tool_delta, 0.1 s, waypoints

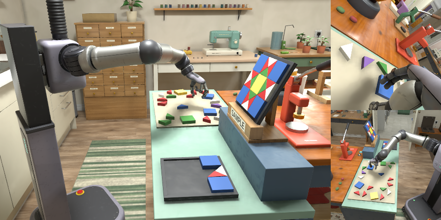R 157 388 1216, 0 100 0, 92 0 -40, 35, tips 13 15 105, 20 63 106, 6 63 105, -8 34 55. Base. Camera 1269, 0 36 93, 100 0 0

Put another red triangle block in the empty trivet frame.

R492428500500500532501t500500500i501500500m500501500r500500500 B500501500
